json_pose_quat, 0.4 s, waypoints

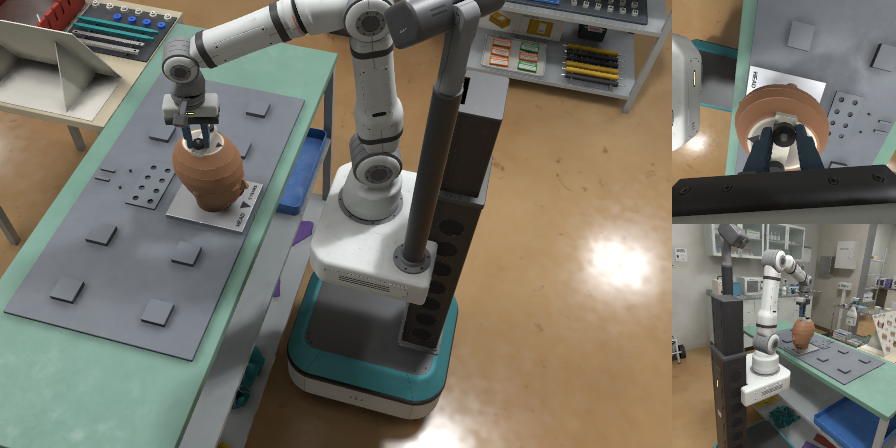R 436 139 257, -1 0 -100, 95 31 -1, 26. Base. Camera -98 1051 1293, 14 -59 -79, -96 -26 3
{"arm": {"position": [0.436, 0.139, 0.257], "rotation": [0.002, -0.586, -0.810, 0.003], "gripper": 0.026}, "base": [0.000, 0.000, 0.000]}

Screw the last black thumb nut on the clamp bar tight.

{"arm": {"position": [0.437, 0.141, 0.256], "rotation": [0.000, -0.883, -0.470, 0.005], "gripper": 0.009}}
